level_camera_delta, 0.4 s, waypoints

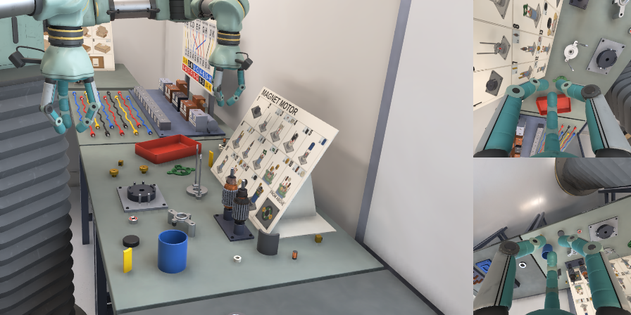R -294 296 888, 0 100 0, 50 0 87, 24, tips 0 -20 147, 17 10 147, -17 10 147. L -8 326 1285, 0 100 0, -42 0 -91, 14, tips 0 15 147, 13 -7 147, -13 -8 147. Base. Camera 1378, 3 36 93, 100 -8 0

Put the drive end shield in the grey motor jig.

R499500500500500500501t500500500i500500500m500501500 L488500474500422500501t500500500i500500501m500500501 B500500500
